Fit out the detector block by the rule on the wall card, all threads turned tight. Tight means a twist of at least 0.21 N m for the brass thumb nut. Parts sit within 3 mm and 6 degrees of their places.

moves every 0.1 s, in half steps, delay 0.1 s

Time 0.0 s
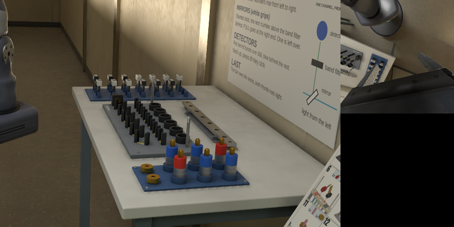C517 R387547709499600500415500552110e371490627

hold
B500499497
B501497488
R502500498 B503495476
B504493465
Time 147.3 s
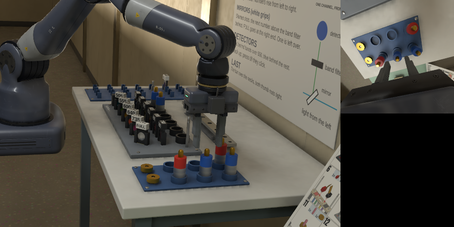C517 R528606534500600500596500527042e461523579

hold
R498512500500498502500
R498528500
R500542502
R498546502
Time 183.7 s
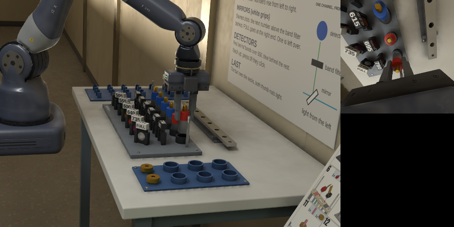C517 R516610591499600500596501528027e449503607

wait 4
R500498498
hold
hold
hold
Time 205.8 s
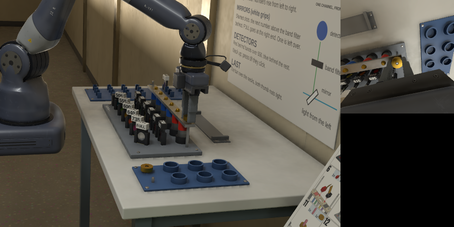C517 R518606581499600500526501403027e450504603

R500502500500564498500
hold
hold
R500502500498502498500
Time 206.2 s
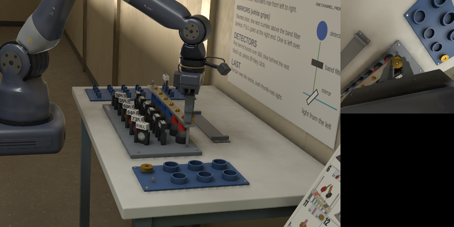C517 R518606581499600501488501401027e450504603

hold
hold
R500502500500500500510
hold
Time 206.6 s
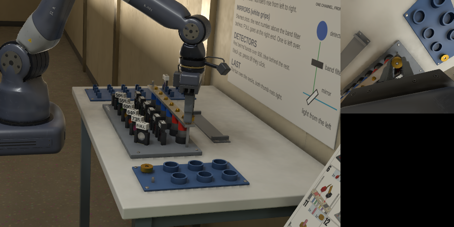C517 R518606581500600500487500401027e450504603

hold
hold
R500498500500492500500
R500498500500452500500
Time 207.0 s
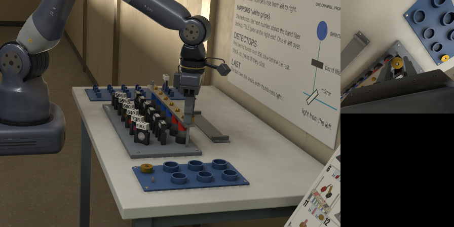C517 R518607581500600500488500401037e450504603

R500496500500412500500
R498496500500392500500
R498498500500388500500
R498500500500386500500
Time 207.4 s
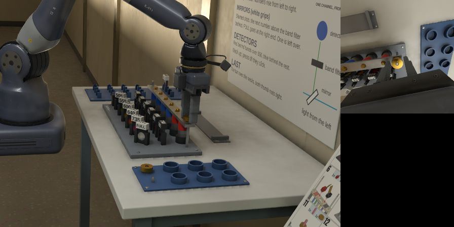C517 R519606581500600500551500414037e450504603

R500498500500388500500
R500498500500388500500
R498500500500390500500
R498500500500388500500
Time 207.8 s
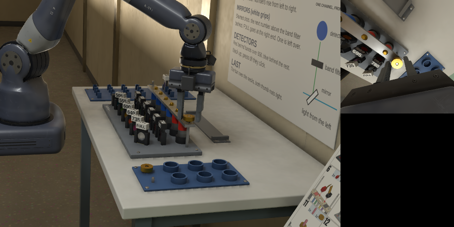C517 R519606581500600500598500481037e450504603

R498498500500388500500
R500498500500388500500
R500500500498388500500
R498500500498388500500
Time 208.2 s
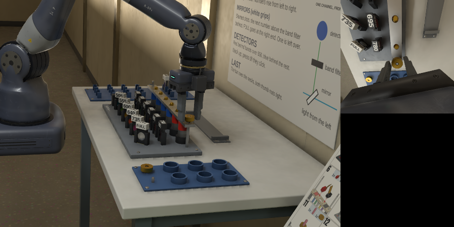C517 R519606581500600500580500560037e450504603

R498498500500386502500
R500498500500388502500
R500500500500390500500
R498500500500390500500
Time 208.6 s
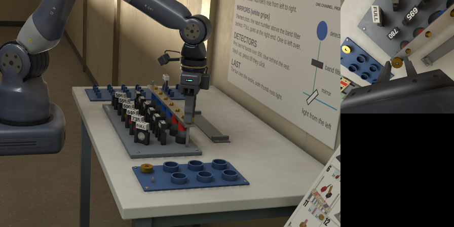C517 R519606581500600500507500600037e450504603

R498498500500388500500
R498498500500386500500
R498500500498388500500
R498500500498388500500
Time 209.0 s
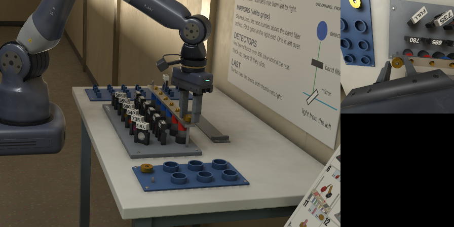C517 R519606581500600501431500572037e450504603

R500498500500388500500
R500498500500390500500
R498500500500388500500
R498500500498386500500
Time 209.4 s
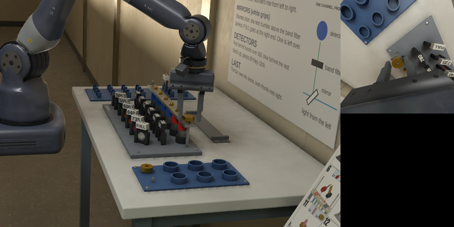C517 R519606581500600500400500496037e450504603

R498498500498396500463
R498498500500434500500
R498500500500476500500
R500500500
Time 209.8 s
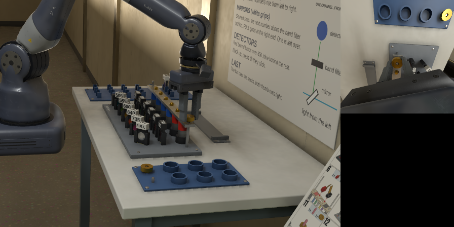C517 R518606581500600500421500439028e450504603

R500500500500508500500
R500500500500548500500
R500500500500590500500
R500500500500608500500
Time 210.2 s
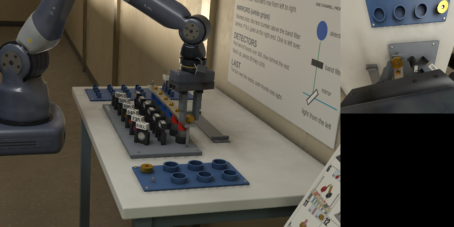C517 R518606581500600500408500460027e450504603

R500500500500612500500
R500500500500614498500
R500500500500612498500
R500500500500612498500
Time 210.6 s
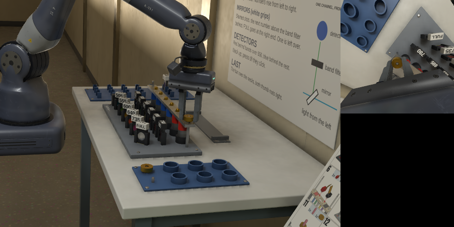C517 R519606581500600500409500542027e450504603

R498500500500612498500
R498500500500614498500
R498500500500614498500
R498500500500610498500
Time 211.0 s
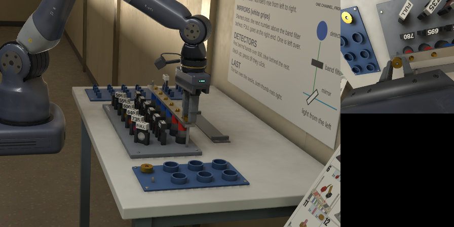C517 R519606581499600500471500596027e450504603

R498500500500614498500
R498500500500614498500
R498500500500612498500
R498500500500612498500
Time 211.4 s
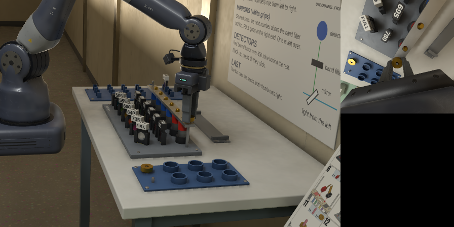C517 R519606581500600500552500585027e450504603

R498500500500614498500
R498500500500612498500
R500500502500612498500
R500500502500612498500
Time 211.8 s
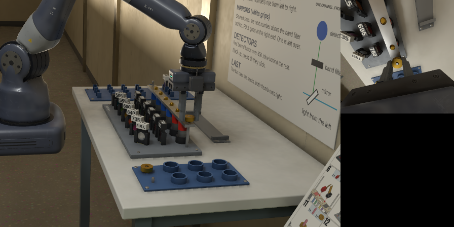C517 R519606581499600500598500517027e450504603

R500500502500614498500
R500500500500612498500
R500500500500614498500
R500500500500612498500
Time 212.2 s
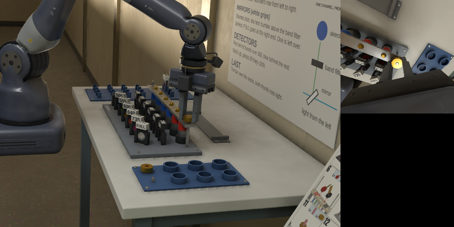C517 R518607581499600500578501438027e450505603

R500500500500614498500
R500500500498612498500
R500500500498604498500
R500500500498564498500
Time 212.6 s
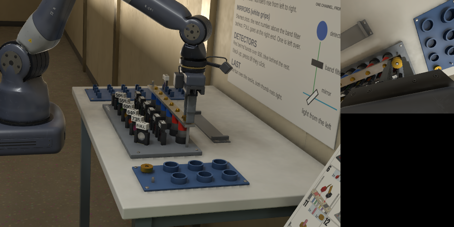C517 R518607581499600501505501400027e450505603

hold
R500500500500504498500
hold
hold
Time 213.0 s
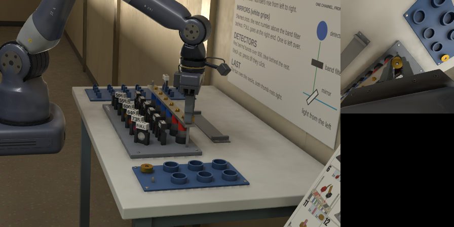C517 R518607581500600501486501401027e450504603

R500500500500500500510
hold
hold
hold
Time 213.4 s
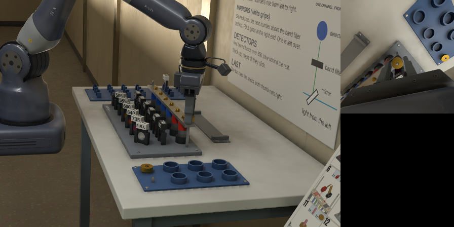C517 R519607581499600501486500401037e450505603

R498498500500492498500
R498498500500452500500
R498498500498410500500
R500500500498394500500
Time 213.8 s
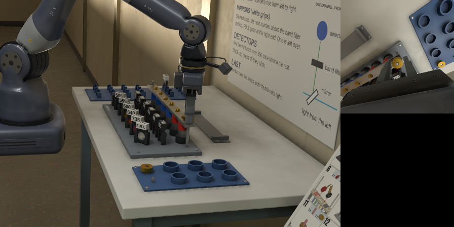C517 R519607581500600500510500401037e450504603

R500500500500388500500
R500500500500388500500
R498498500500388500500
R498498500500388502500
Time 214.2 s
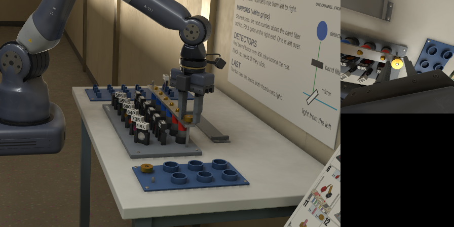C517 R519607581500600500581500442037e450504603

R498498500500388502500
R500500500500386500500
R498500500500390500500
R498500500500388500500
